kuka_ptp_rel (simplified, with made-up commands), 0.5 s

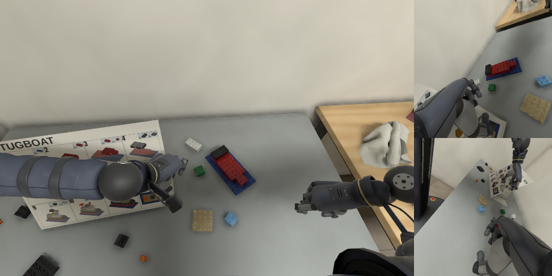R joints 37 104 -83 132 116 -28 -78, 245 -320 112, 0 0 -100, 27 96 0, 22, tips 17 21 106, 17 72 107, 6 43 74, -10 40 66, -21 39 59. L joints 74 42 -104 136 28 -66 71, 374 48 143, 1 -1 -100, -80 60 -1, 23, tips 16 -21 106, 17 -73 107, 6 -43 74, -10 -40 66, -22 -39 59. Torso joints 723. Base. Camera 124 -10 667, 60 -8 -79, -13 -99 0

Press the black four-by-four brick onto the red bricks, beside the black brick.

R: GRIP(22.7)
L: PTP_REL {A1 9.14, A2 17.09, A3 -8.81, A4 6.08, A5 11.79, A6 19.95, A7 -28.75}
L: GRIP(22.2)
